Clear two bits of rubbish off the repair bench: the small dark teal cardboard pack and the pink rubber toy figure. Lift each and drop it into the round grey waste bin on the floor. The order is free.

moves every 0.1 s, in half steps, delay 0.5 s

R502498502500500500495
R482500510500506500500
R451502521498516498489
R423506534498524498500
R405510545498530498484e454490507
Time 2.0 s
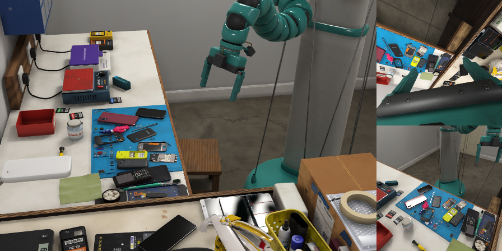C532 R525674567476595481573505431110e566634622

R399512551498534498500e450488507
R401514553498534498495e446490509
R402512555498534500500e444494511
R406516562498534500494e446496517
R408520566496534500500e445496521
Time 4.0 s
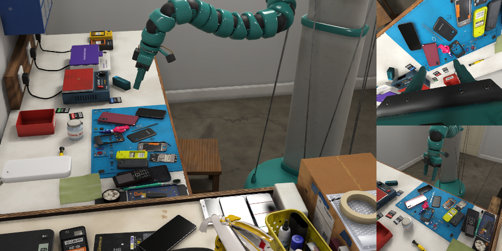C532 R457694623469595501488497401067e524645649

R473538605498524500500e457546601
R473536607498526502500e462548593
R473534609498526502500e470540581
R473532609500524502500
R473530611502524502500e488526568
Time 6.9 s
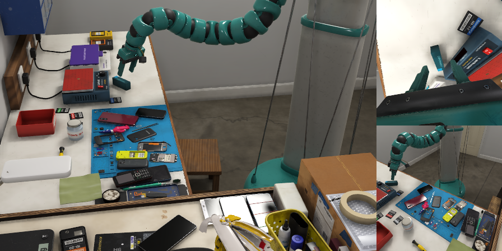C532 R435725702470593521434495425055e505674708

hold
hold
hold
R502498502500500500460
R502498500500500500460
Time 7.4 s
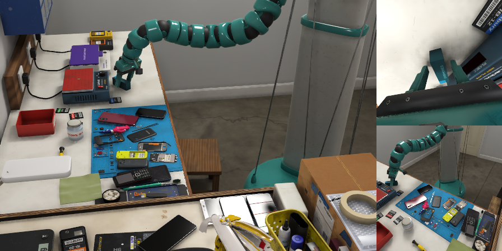C532 R431737706470593521434495425055e504679706

R502496500500500500460
R502496500
R502498500500500500460
R502498500500500500469
hold
hold
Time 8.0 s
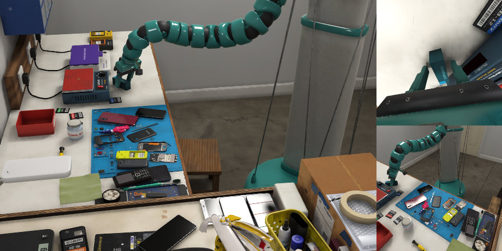C532 R431737706470593521434495425055e505680706

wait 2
R506472498498502502500
R514444492496504502500
R535430481492508502500
R553432469488512500500
R571446460484516500500
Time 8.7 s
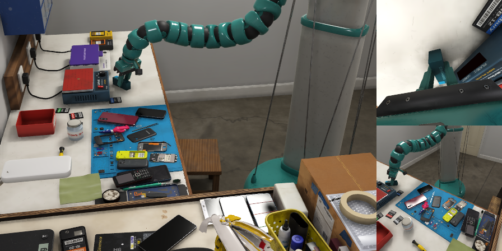C532 R431737706470593521434496425025e504680705

R583462450480518499500
R591476446478520499500
R596488443478520497500
R600498441478522495500
R600502439476522495500
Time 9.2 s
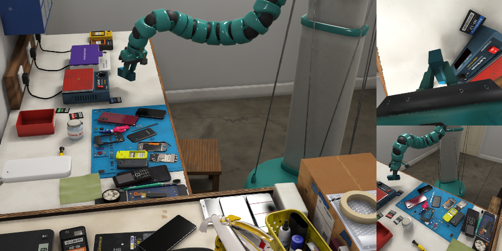C532 R441722700469594516428488432025e508675715

R598508441476522495500
R598514441478522495500e528506511
R598520439478520495500e530510507
R596526441480520493500e530508505
R596536443480518493500e530518497
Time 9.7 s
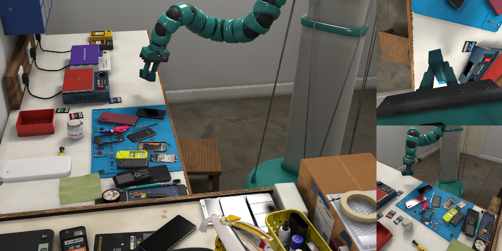C532 R464718686470595505418477448025e515673723

R592544444482516494500e536536491
R590550444482514492500e538548485
R585558448484514492500
R581566452488514492500
R577568452488512492500
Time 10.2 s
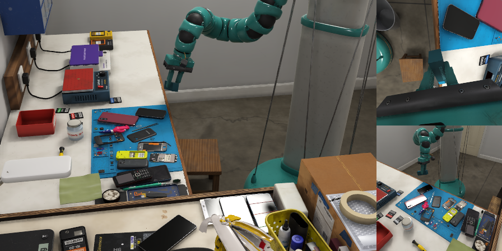C532 R488724670472596493409472470025e523674725

R573574454488508492500
R567580460490508494500
R563584462492506494500
R559588466494506492500
R557588465494504492500
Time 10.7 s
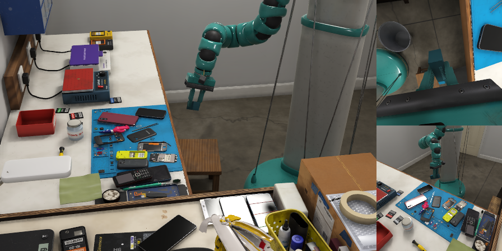C532 R512741655478596483404475487025e535689719

R555590469494504494500
R555590467494504494500e527548481
R551592471494504494500
R553592473494502494500
R555592475494502494500
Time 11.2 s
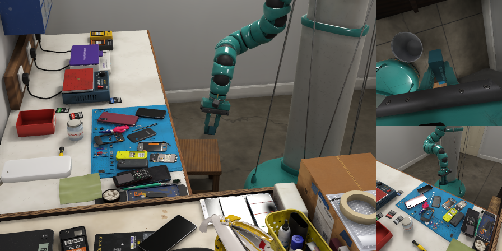C532 R527762646483596478402481493025e543700715

R555592477496502494500
R557590475494502494500
R555592477494502496500
R557594481496504496500
R557592481496502494500
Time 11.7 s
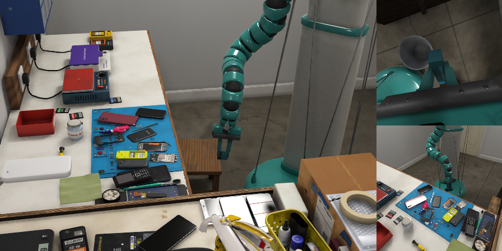C532 R542790637489596474401488497025e553717708

R557590481494502494500
R556588483494502496500
R556588489496500496500
R548572491496500496500
R536554495496500498500
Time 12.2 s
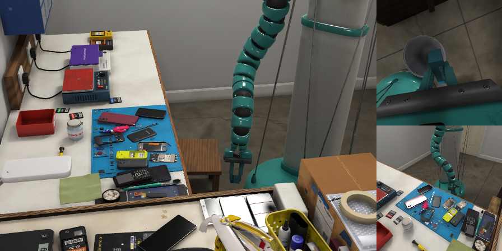C532 R555813632493596471400493500025e563728702

R524530497
R508510498500500500500
hold
R500500502
hold
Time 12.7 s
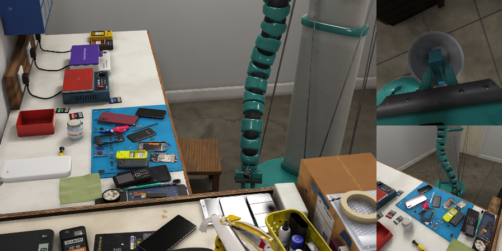C532 R569837628498594467400498501025e576738689

hold
hold
hold
R500500502
hold
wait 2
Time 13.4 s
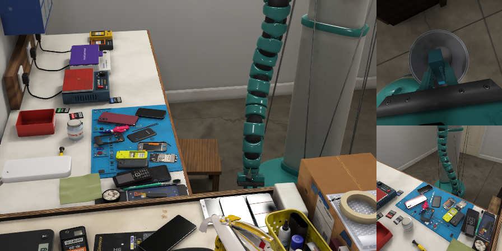C532 R570838627498594467400498501025e577738687

R502498500500500500522
hold
R500500500
hold
hold
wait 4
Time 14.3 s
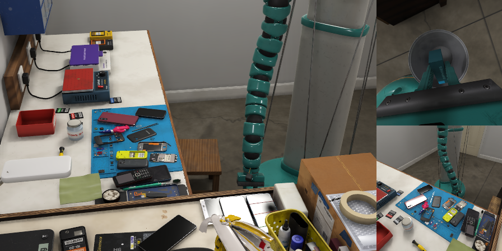C532 R569838628498594467400498501047e577738687

R488468498500504500504
R472438495500510502503
R462416495500512502500
R458406491500512500504e461470533
R456400491500514500500e459466527
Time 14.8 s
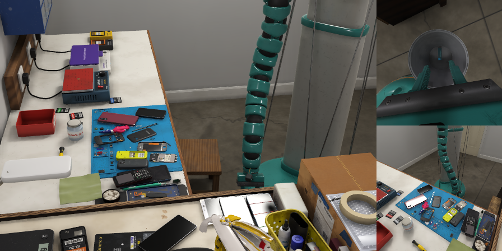C532 R569838628498594467400498501047e577738687

R454398489500514502500e463464519
R454400491500514500500
R456400491500512500503
R454398487498512502500
R456398487498514502500
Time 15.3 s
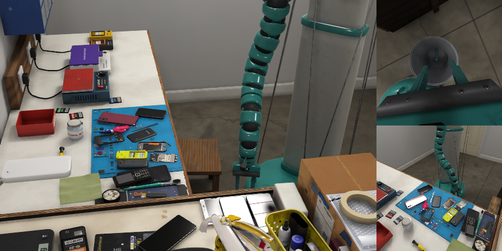C532 R560819627494594468401497510050e569732697

R454398489500514500500
R454398489500512500503
R454398487500512500500
R454398489500512502500
R456396487500512502500e465456477
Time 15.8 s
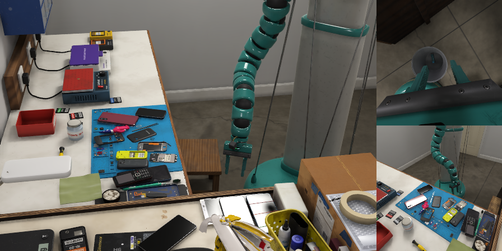C532 R550795625490594468402496521054e562724700

R454398489500512500500
R450398487500512500500e453450471
R448402489500512500504e437436476
R438406488500514502500e422422482
R430416492500516502505e418414488
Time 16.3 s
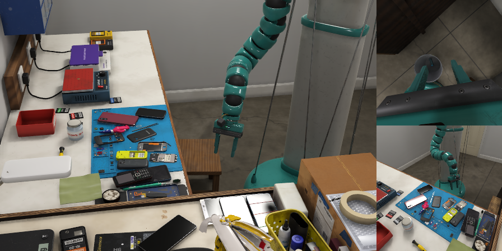C532 R538768622485594469405496532057e555714697

R420424492498518500500e420410492
R412434494498518500500e432414496
R404442495498518500500e446434491
R402452497498520502500e460456485
R398460497498520502500
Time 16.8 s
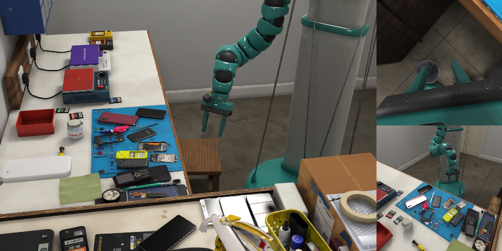C532 R524743620482594470410496543060e541699691

R396468497498520502505e471490471
R394474497496520502500
R394484501496520502500
R390486501498520504500
R392488501498518504497
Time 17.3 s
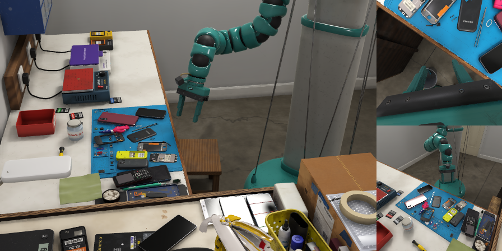C532 R496726618477593473419497559062e522678687

R396494501498518504500
R402498503498518506500
R418500502498516506500
R442500502498510504500
R472502503500506504500
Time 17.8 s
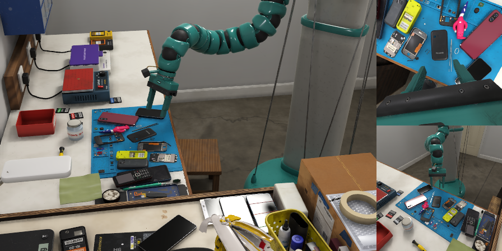C532 R470721618474593475430500572067e517675678

R492500502502502504500
hold
hold
R496526494500502502500
R488550488500504500500
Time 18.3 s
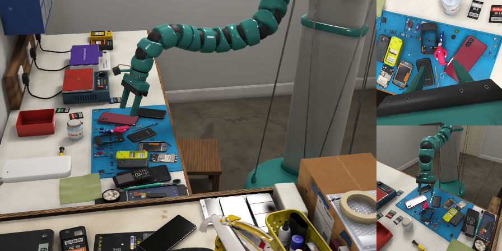C532 R445720618470592476441502581064e512667663

R484562484
R484560482500502502500
R490550486
R492532490
R496514494
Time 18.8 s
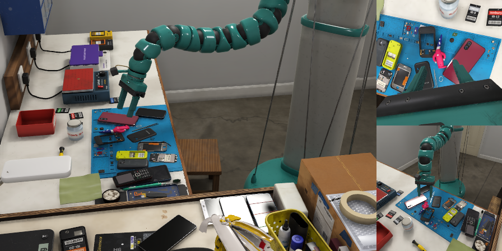C532 R443725617468592477443500582064e512668660

hold
hold
hold
hold
hold
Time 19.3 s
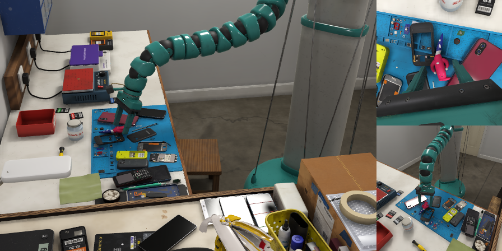C532 R440737614468592477444501583064e510668653

hold
hold
R504496500500500500460
R504496500500500500460
R504498502500500500460
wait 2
R502498500500500500460
R502498500500500500490
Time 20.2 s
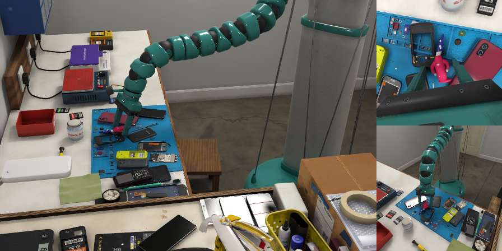C532 R440738613467592477444500583064e510668653

R502496500500500500490
R502496500500500500490
hold
hold
hold
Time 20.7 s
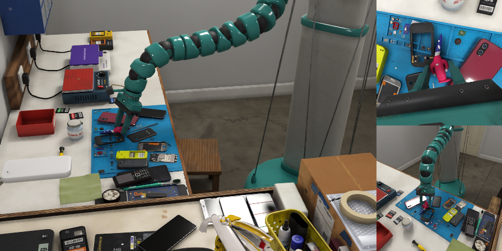C532 R440738613468592477444500583044e510668653

hold
hold
R508470500
R516444502500498500500
R534432505500496500500
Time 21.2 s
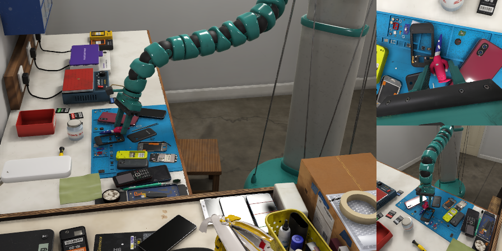C532 R440738613468592478444500583044e510668653

R550432507500492500500
R566442508502490500500
R580456506502488498500
R594468504502484498500
R602480509502482496500
